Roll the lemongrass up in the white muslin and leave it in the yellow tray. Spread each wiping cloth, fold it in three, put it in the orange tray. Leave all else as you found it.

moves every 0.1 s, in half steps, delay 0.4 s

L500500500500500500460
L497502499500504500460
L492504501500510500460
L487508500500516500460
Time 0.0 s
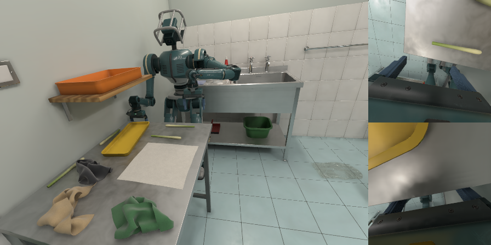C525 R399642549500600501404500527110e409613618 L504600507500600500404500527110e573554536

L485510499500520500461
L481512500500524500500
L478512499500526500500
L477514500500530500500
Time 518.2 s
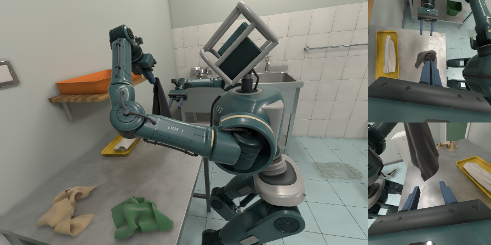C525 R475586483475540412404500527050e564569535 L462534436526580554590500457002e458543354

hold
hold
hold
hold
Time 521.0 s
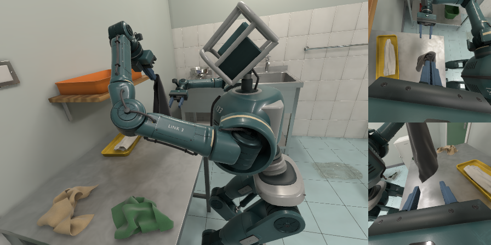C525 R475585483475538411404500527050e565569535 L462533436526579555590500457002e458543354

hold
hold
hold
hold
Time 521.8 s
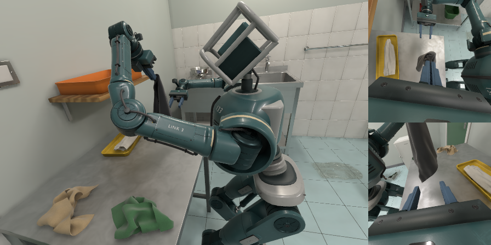C525 R475585483475538411404500527050e565569535 L462533436526579555590500457002e458543354

hold
hold
hold
hold
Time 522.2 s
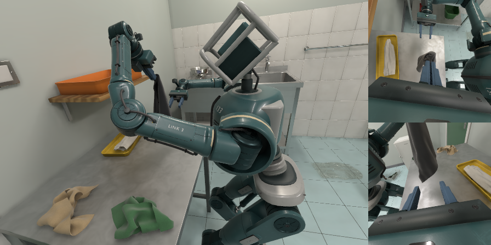C525 R475585483475538411404500527050e565569535 L462533436526579555590500457002e458543354

L500500500498494494500
L500500500496486489500
L499500503495482487500
L499500503493480486500
L501498502492476484500
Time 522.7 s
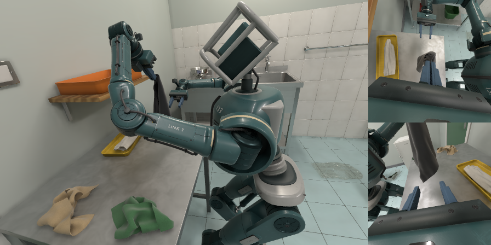C525 R475585483475538411404500527050e565569535 L462533436526579555590500457002e458543354

L501498502494474481500
L501500502493472479500
L499500504492470477500
L499498504490466476500
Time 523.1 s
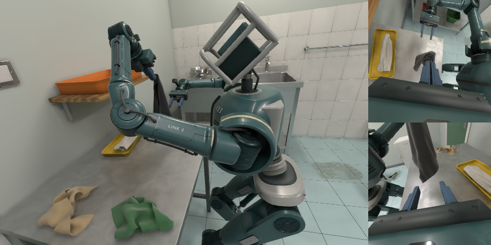C525 R475585483475538411404500527050e565569535 L462533437527579556595489470002e458542353

L501498502489464474500
L501498504490462472500
L499500504490462472500e502492489
L499500504488462470500
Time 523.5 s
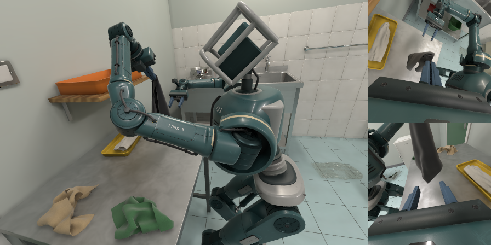C525 R475585483475538411404500527050e565569535 L462533437527577557596472492002e458542353

L499498504488460470500
L499498504490460472500
L499500504490460472500
L499500504490460470500
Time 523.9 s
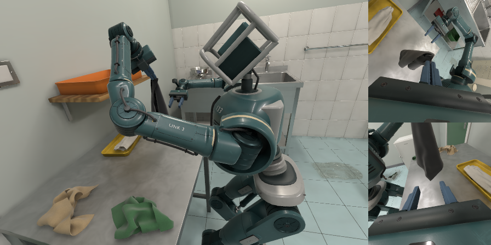C525 R475585483475538411404500527050e565569535 L462532438527577559586454521002e458540351

L499498504488460470500
L499498504488460470500
L499498504488460470500
L501500504490460470500e505488490
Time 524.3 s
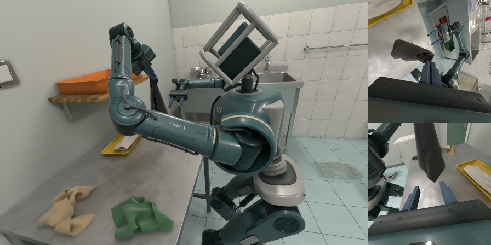C525 R475585483475538411404500527050e565569535 L462532439526576560564440548002e459539349

L501500504490460470500
L499500504492462469500
L499498504492462469500
L499498504491462467500
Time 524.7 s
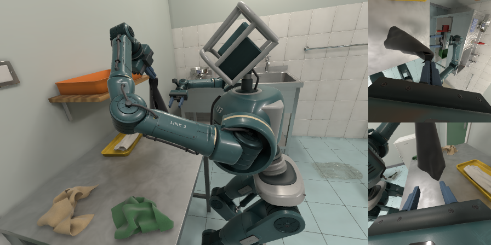C525 R475585483475538411404500527050e565569535 L462532440524575561532434568002e460537348

L502500506491462467500
L500500506491462467500
L500500506491462467500
L500500506491462467500e505488490
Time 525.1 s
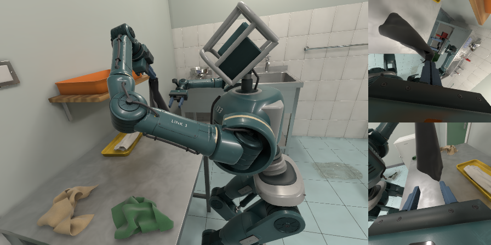C525 R475585483475538411404500527050e565569535 L462532441524574563496436577002e460536347

L500498506492462469500
R500500500 L499498504492462469500
L499500504491462467500
L499500504492464469500
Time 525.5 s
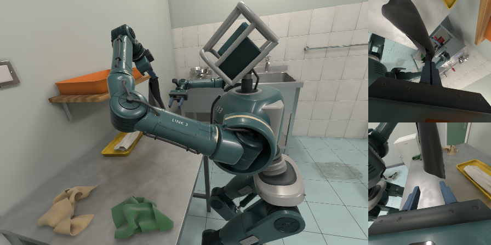C525 R475585483475538411404500527050e565569535 L462532442524572565460447574002e461534346

L501500504492466471500
L499500504493468473500
L499500504493470475500
L499500504494474477500
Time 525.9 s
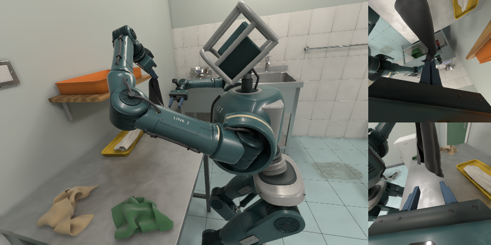C525 R475585483475538411404500527050e565569535 L462532444522571566430465562002e462532344

L501498504495476480500
L499498503494478483500
L501500502495482485500e508488497
L501502502495486487500
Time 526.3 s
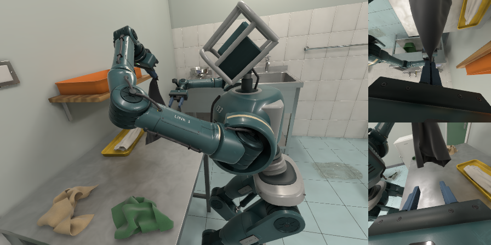C525 R475585483475538411404500527050e565569535 L462532444521571568412483544002e463531343

L501500502498488488500
hold
L498500501499498498500
hold
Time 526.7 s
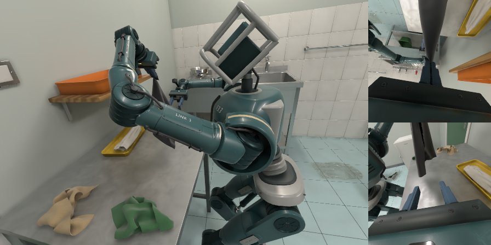C525 R475585483475538411404500527050e565569535 L462532445519571568405496531002e464529343

L500500500
hold
hold
hold
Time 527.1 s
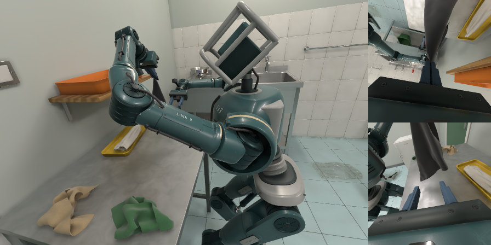C525 R475585483475538411404500527050e565569535 L462532445519570568404500527002e464529343

hold
hold
hold
hold
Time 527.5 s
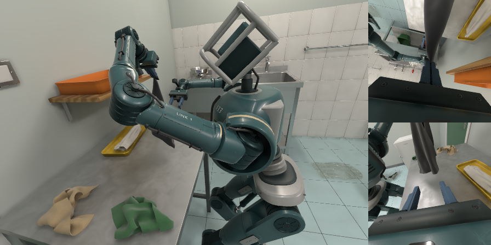C525 R475585483475538411404500527050e565569535 L462532445519570568404500527002e464529343

hold
hold
hold
hold
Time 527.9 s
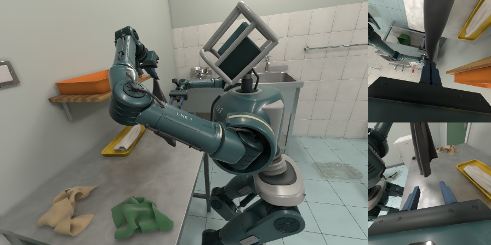C525 R475585483475538411404500527050e565569535 L462532445519570568404500527002e464529343

hold
hold
hold
hold
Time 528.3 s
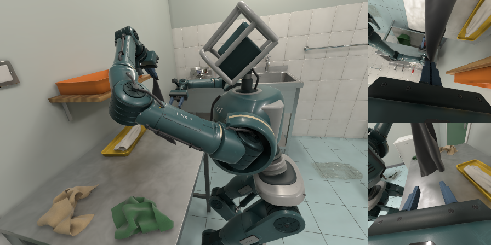C525 R475585483475538411404500527050e565569535 L462532445519570568404500527002e464529343

hold
hold
hold
hold
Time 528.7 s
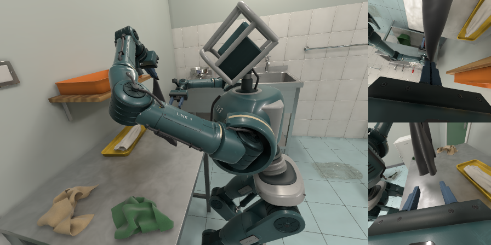C525 R475585483475538411404500527050e565569535 L462532445519570568404500527002e464529343

hold
hold
hold
hold
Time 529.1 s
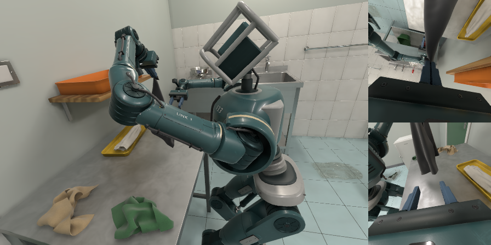C525 R475585483475538411404500527050e565569535 L462532445519570568404500527002e464529343

hold
hold
hold
hold
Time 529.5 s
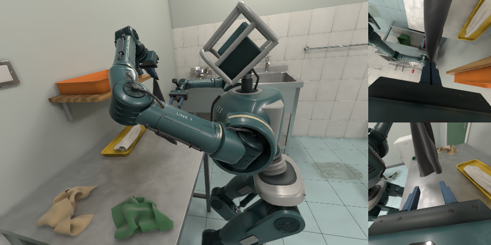C525 R475585483475538411404500527050e565569535 L462532445519570568404500527002e464529343

hold
hold
hold
hold
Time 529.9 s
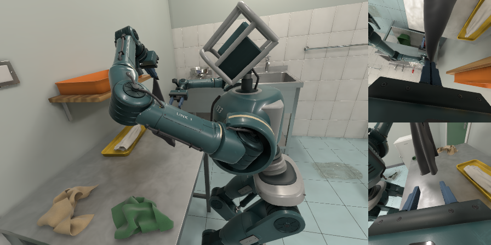C525 R475585483475538411404500527050e565569535 L462532445519570568404500527002e464529343

hold
hold
hold
hold
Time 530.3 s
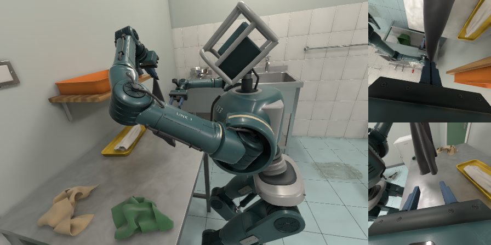C525 R475585483475538411404500527050e565569535 L462532445519570568404500527002e464529343

hold
hold
hold
hold
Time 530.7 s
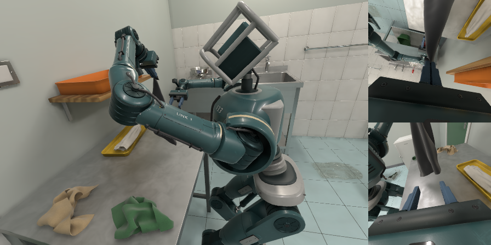C525 R475585483475538411404500527050e565569535 L462532445519570568404500527002e464529343

hold
hold
hold
hold
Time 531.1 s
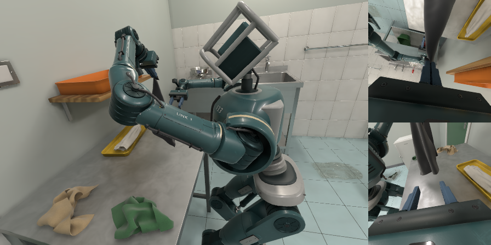C525 R475585483475538411404500527050e565569535 L462532445519570568404500527002e464529343

hold
hold
hold
hold
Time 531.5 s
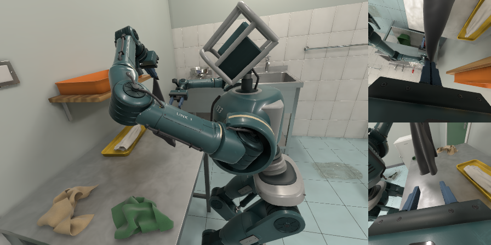C525 R475585483475538411404500527050e565569535 L462532445519570568404500527002e464529343

hold
hold
hold
hold
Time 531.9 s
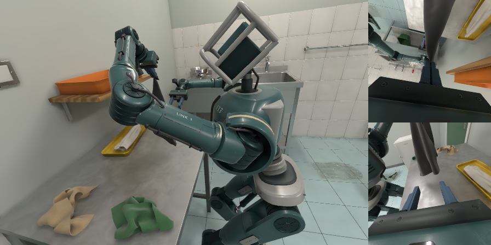C525 R475585483475538411404500527050e565569535 L462532445519570568404500527002e464529343

hold
hold
hold
hold
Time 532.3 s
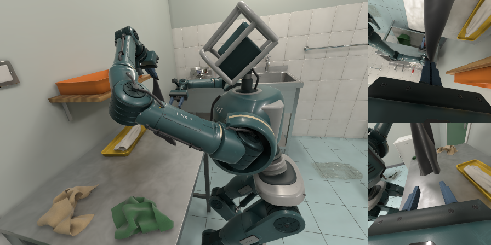C525 R475585483475538411404500527050e565569535 L462532445519570568404500527002e464529343

hold
hold
hold
hold
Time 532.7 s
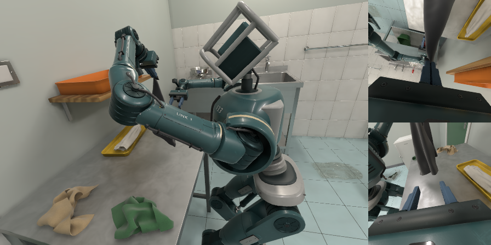C525 R475585483475538411404500527050e565569535 L462532445519570568404500527002e464529343

hold
hold
hold
hold
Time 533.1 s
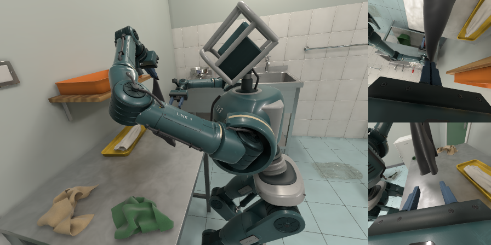C525 R475585483475538411404500527050e565569535 L462532445519570568404500527002e464529343

hold
hold
hold
hold
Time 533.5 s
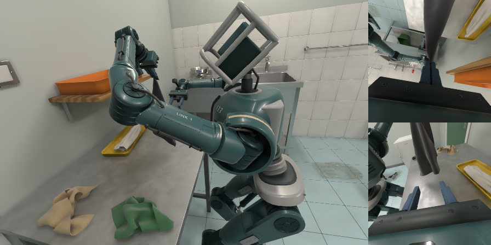C525 R475585483475538411404500527050e565569535 L462532445519570568404500527002e464529343

hold
hold
hold
hold
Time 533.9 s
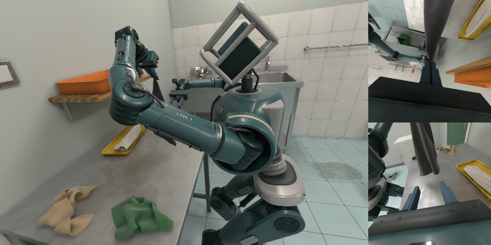C525 R475585483475538411404500527050e565569535 L462532445519570568404500527002e464529343

hold
hold
hold
hold
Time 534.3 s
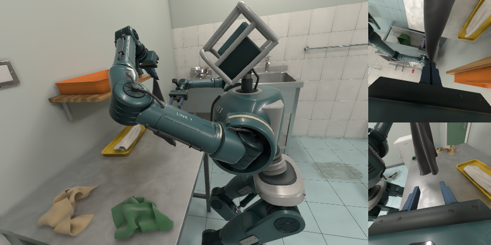C525 R475585483475538411404500527050e565569535 L462532445519570568404500527002e464529343

hold
hold
hold
hold
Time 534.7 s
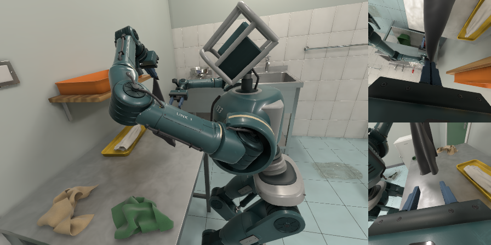C525 R475585483475538411404500527050e565569535 L462532445519570568404500527002e464529343

hold
hold
hold
hold
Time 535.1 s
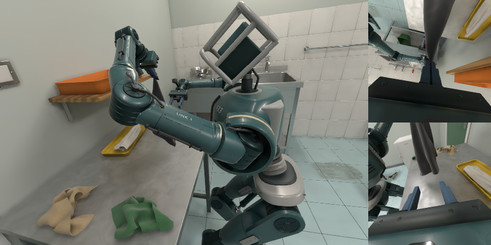C525 R475585483475538411404500527050e565569535 L462532445519570568404500527002e464529343

hold
hold
hold
L499500498504500499500
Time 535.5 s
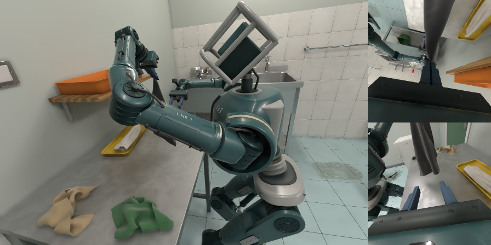C525 R475585483475538411404500527050e565569535 L462532445519570568404500527002e464529343

L499500498505502496500
L499498496507506496500
L497498497509506495500
L497500497513508494500
L499500496514510493500
L499500496514510491500
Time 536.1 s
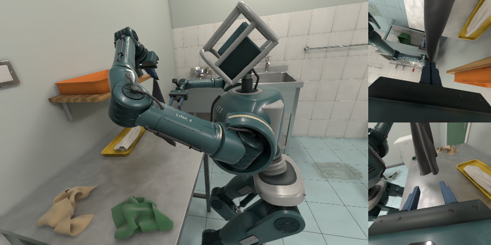C525 R475585483475538411404500527050e565569535 L462532445521568570404501528002e463531342

L498498494514510491500
L498500494514510491500
L498500494516510490500
L498498494516510490500
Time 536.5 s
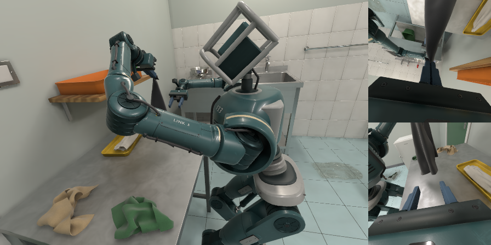C525 R475585483475538411404500527050e565569535 L461532444529561574406502535002e460536339

L496498495516510492500
L496500495514512493500
L498500494514512491500
L498498494516510490500
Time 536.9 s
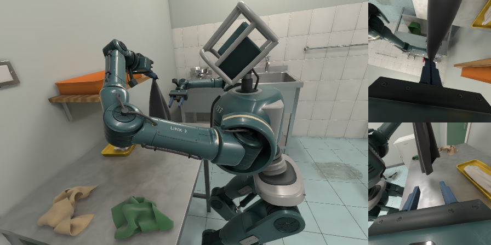C525 R475585483475538411404500527050e565569535 L461531443538550578409504542002e458543338

L498498494516510490500
L498500494516510490500e489546506
L498500494514512493500e489550517
L497498492514512493500e491550518
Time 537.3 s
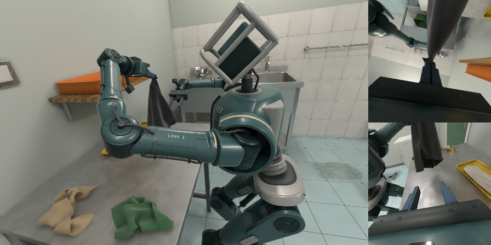C525 R475585483475538411404500527050e565569535 L460531442547538580413504549002e456550337

L496498493514510491500e494540513
L496498493514510491500e496538512
L498498494514510493500e496534514
L499500496513508494500
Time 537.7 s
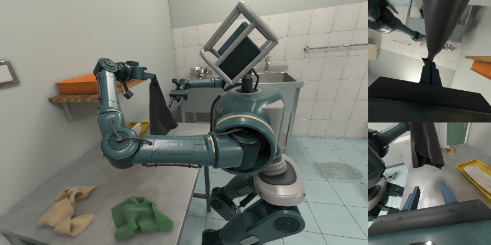C525 R475585483475538411404500527050e565569535 L460531440555526579417503556002e454560340

L499498496509506495500e498528513
L499498496507506496500
L499500498505504496500e500522513
L499500498
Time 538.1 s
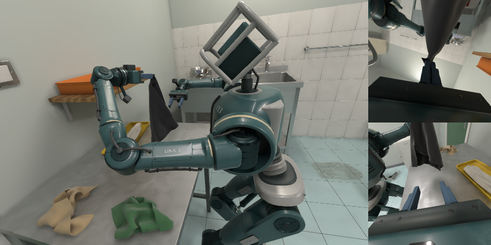C525 R475585483475538411404500527050e565569535 L459530439562514577422501562002e453567342

hold
hold
hold
hold
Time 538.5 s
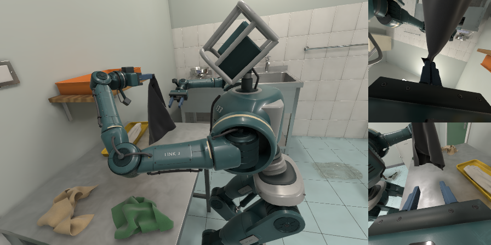C525 R475586483475538411404500527050e565570535 L459530438564509576424500565002e453572345

hold
hold
hold
hold
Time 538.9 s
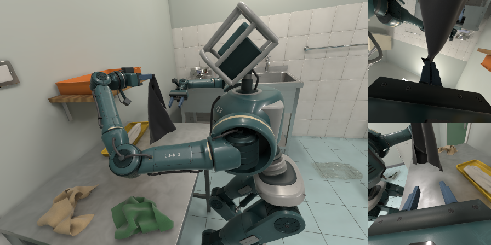C525 R475585483475538411404499527050e565569535 L459530438564509576424500565002e453571345

hold
hold
hold
hold
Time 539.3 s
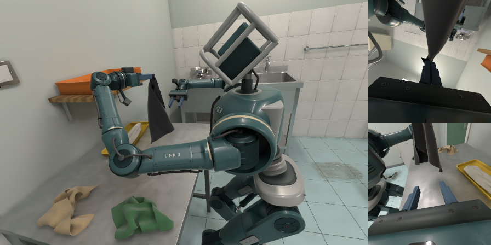C525 R475585483475538411404500527050e565569535 L459530438564509576424500565002e453571344

hold
hold
hold
hold
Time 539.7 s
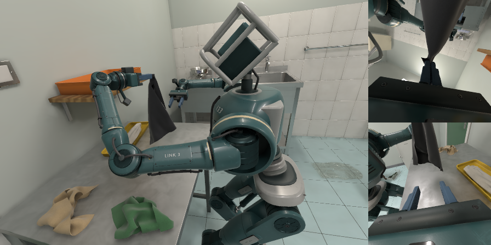C525 R475585483475538411404500527050e565569535 L459530438564509576424500565002e453571344

hold
hold
hold
hold
